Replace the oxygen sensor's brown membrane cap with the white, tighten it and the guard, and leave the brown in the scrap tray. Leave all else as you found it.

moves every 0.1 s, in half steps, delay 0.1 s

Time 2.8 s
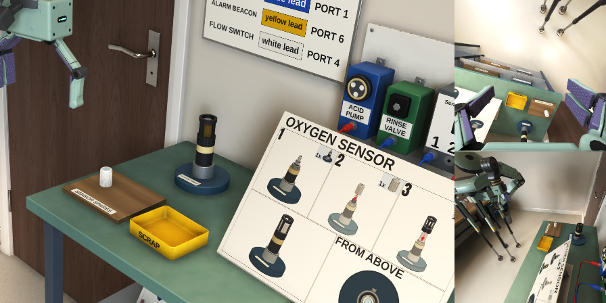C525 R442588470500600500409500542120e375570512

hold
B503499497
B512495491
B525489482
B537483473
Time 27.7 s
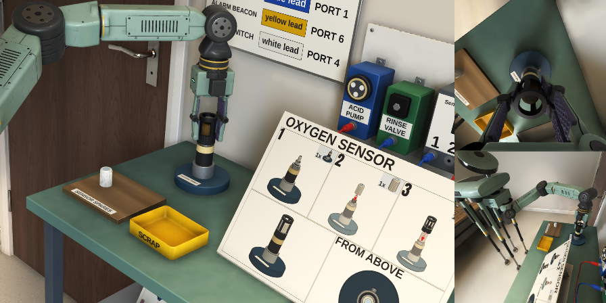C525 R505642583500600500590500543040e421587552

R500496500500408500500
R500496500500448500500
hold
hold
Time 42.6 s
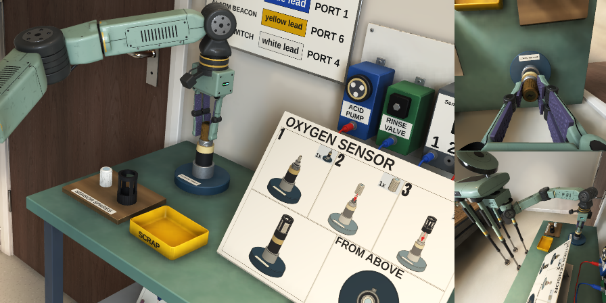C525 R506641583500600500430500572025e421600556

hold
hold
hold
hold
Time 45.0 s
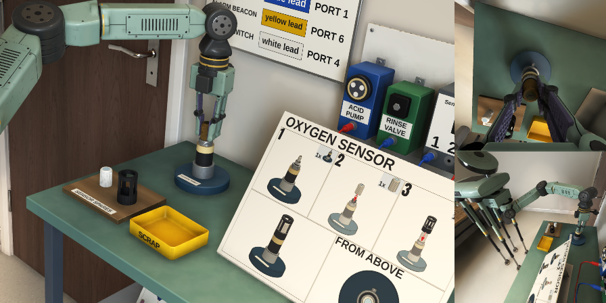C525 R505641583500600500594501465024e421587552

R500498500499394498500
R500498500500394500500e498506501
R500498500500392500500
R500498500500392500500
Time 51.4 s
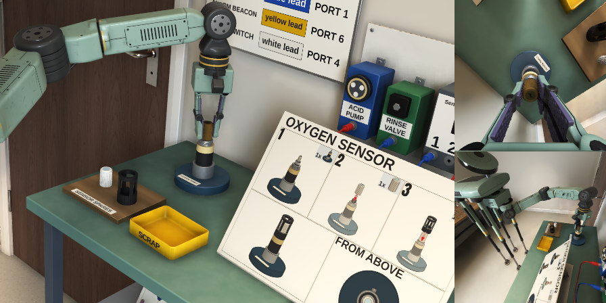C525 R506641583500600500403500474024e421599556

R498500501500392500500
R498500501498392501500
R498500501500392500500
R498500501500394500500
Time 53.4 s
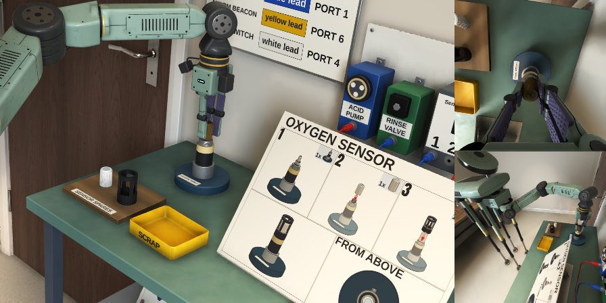C525 R505641583500600500547500588024e421588552

hold
hold
R500500500500500500500
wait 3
R500500500500500500510
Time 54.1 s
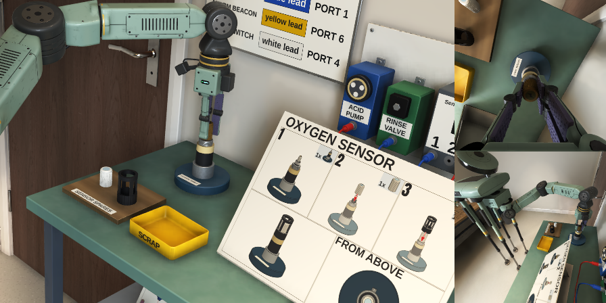C525 R505641583500600500535500594024e421588552

R500500500500500500508
hold
hold
hold
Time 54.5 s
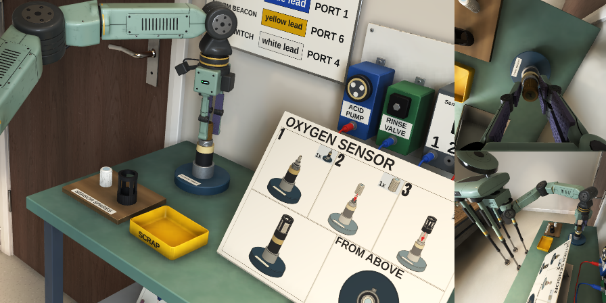C525 R505641583500600500535500594032e421588552

R500500500500528500500
R501498502500570500500
R500498503500598500500
R500500500500606500500
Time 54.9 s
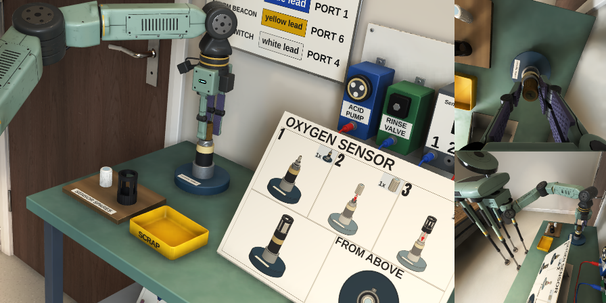C525 R505641583500600500556500583032e421589553

R500500500500608500500
R500500500500610500500
R500500500500606500500
R500500500500608500500
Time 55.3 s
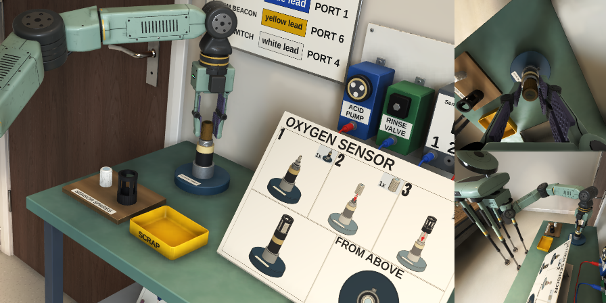C525 R505640583500600500598500519032e421592554

R500500500500606500500
R500502500500608500500
R500502500500610500500
R500500500500608500500
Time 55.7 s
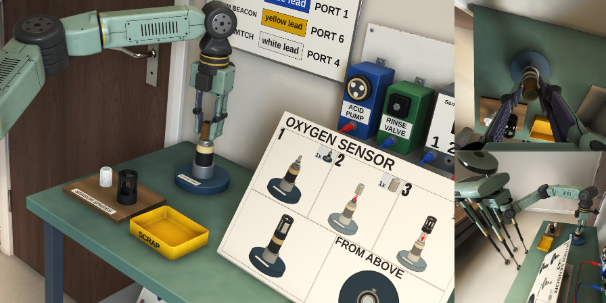C525 R505641583500600500582500443032e421595555

R500500500500608500500
R500500500500606500500
R500500500500606500500
R500500500500610500500
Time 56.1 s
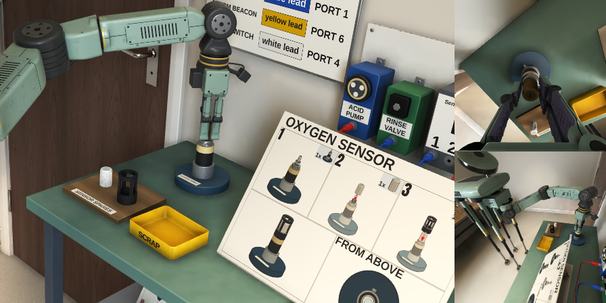C525 R505641583500600500518500402032e421597555

R500502500500606500500
R500500500500606500500
R500500500500608500500
R500500500500606500500
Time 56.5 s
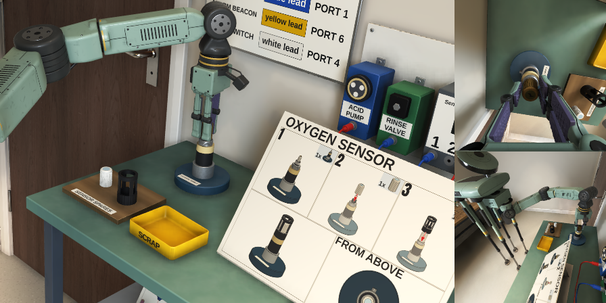C525 R505641583500600500442500419032e421599556

R500502500500608500500
R500500500500610500500e497488497
R500500500500608500500
R500498500500606500500
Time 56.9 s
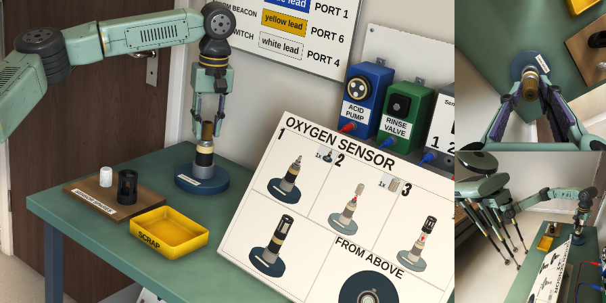C525 R505641583500600500401500484032e421599556

R500500500500608500500
R500502500500606500500
R500502500500580500500
R500500500500538500500
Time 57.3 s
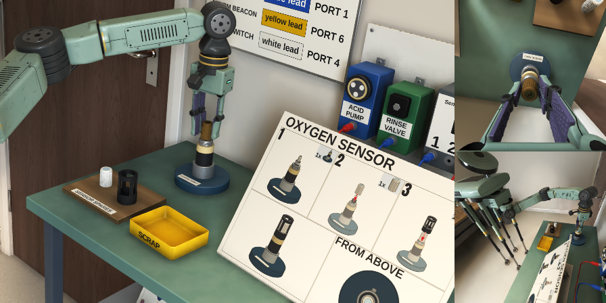C525 R505641583500600500419500559032e421600556

hold
R500500500500500500468
hold
hold
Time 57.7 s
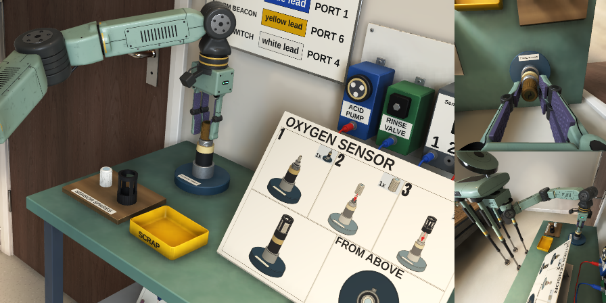C525 R505641583500600500430500571032e421601556

hold
hold
hold
hold
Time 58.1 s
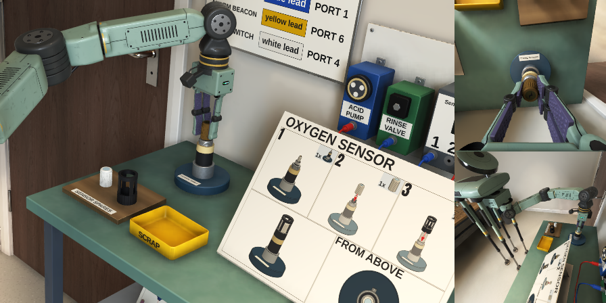C525 R506641583500600500430500571025e422601556

hold
hold
R498500501500472500500
R498500501500430500500
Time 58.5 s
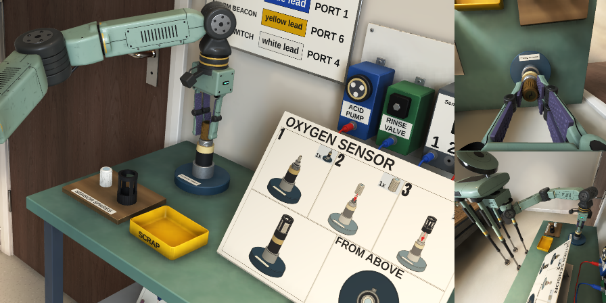C525 R506641583500600500430500571024e422601556

R498500501500400500500
R498500501500392500500
R498500501500390500500
R498500501500390500500
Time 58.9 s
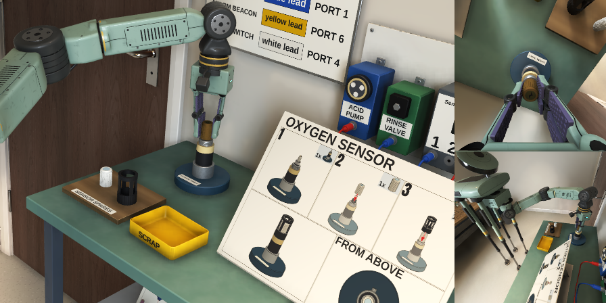C525 R506641583501600500402501518024e421599556

R498500501498392501500
R498500501498390501500
R500500500500392500500
R500500500500394500500
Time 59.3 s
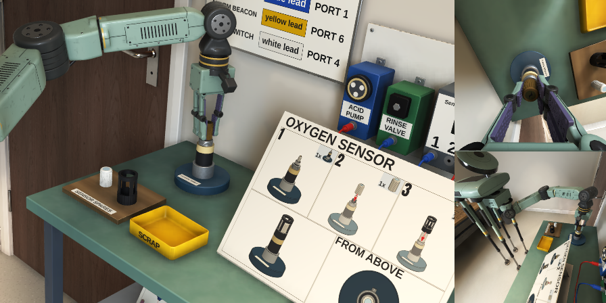C525 R506641583500600500419500441024e421597555

R500500500500392500500
R500500500500392500500
R500500500498392501500
R500500500498392501500
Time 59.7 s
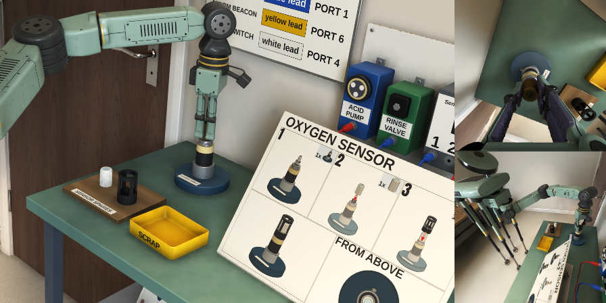C525 R505641583500600500484500401024e421594555

R500500500500392500500
R500500500500394500500
R500500500500392500500
R500498500500390500500
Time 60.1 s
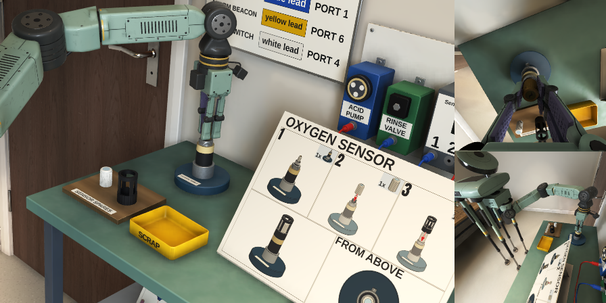C525 R505641583500600500559500419024e421591554

R500498500500392500500
R500500500500394500500
R500500500500392500500
R501500502500392500500e501504502
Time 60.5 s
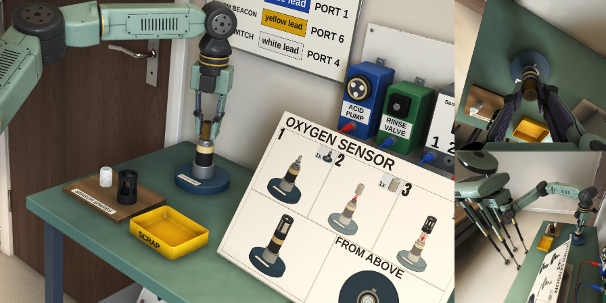C525 R505641583500600500599500486024e421588552

R501498502500390500500
R501498502500392500500
R501498502500394500500e500500500
R501496502500392500500e498510504
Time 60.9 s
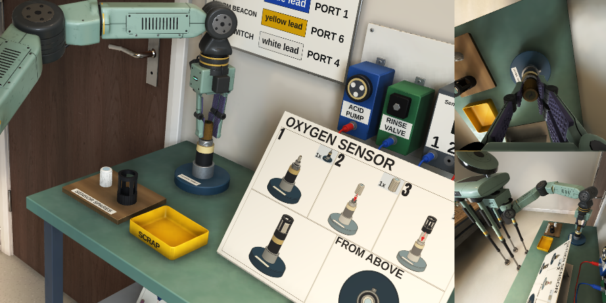C525 R505641583500600500580500560024e421586552

R500496503500420500500
R498496501500462500500
hold
hold
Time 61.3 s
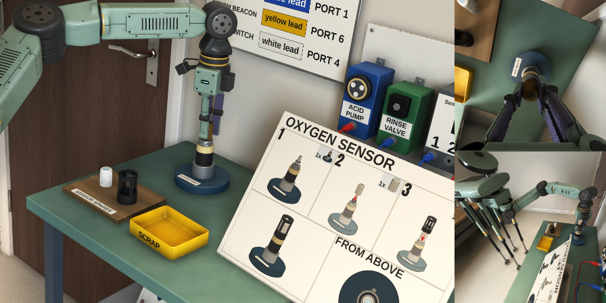C525 R506641582500600500535500594024e421587552

R500500500
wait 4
R500500500500500500510
R500500500500500500508
hold
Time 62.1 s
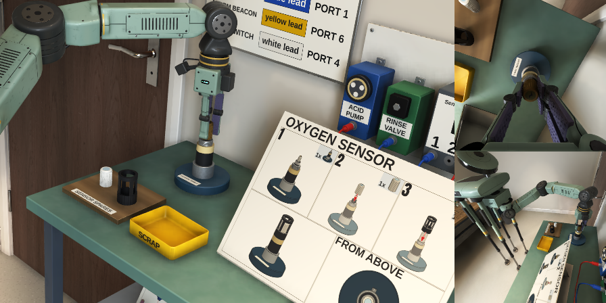C525 R506641583500600500535500594027e421587552

hold
R500498500500520500500
R498496501500562500500
R498496501500594500500
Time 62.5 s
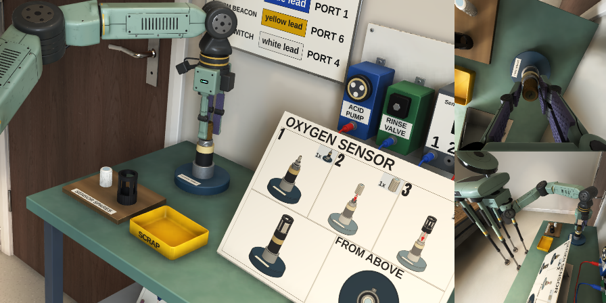C525 R505640583500600500545500589032e421587552

R500498500500608500500
R500500500500610500500
R500500500500606500500
R500502500500606500500
